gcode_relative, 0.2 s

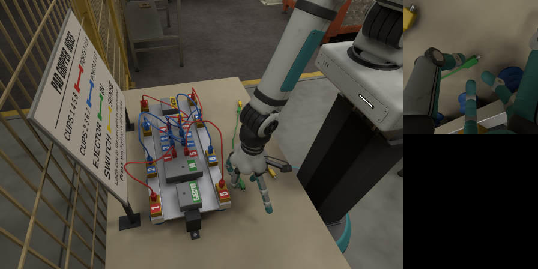R 473 151 43, 0 0 -100, 100 -7 0, 36, tips 0 -27 147, 112 -37 129, 15 21 146, -15 21 147, -113 -37 129. Base. Camera 695 518 668, -16 -67 -73, -97 22 1

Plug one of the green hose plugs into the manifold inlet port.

G91 G1 X0.0 Y0.7 Z-1.3 A0.0 B0.0 C0.0 S36.3
